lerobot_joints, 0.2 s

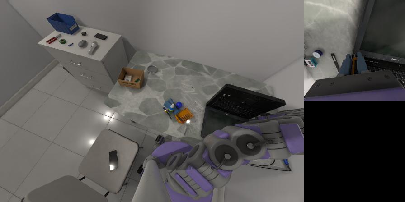R joints 11 21 19 12 -6 18 -77, 601 -350 59, 22 4 -98, -54 84 -9, 19. Torso joints 17. Base. Camera 23 174 795, 38 24 -89, 54 -84 0
{"j1.pos": 10.7, "j2.pos": 21.4, "j3.pos": 19.1, "j4.pos": 12.4, "j5.pos": -6.2, "j6.pos": 18.1, "j7.pos": -76.8, "grip.pos": 21, "t1.pos": 16.7, "forward.pos": 0.0, "left.pos": 0.0, "turn_left.pos": 0.0}

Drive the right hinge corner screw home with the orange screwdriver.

{"j1.pos": 5.3, "j2.pos": 22.0, "j3.pos": 22.4, "j4.pos": 11.2, "j5.pos": -7.5, "j6.pos": 18.9, "j7.pos": -56.0, "grip.pos": 0, "t1.pos": 16.9, "forward.pos": 0.1, "left.pos": 0.0, "turn_left.pos": 0.0}
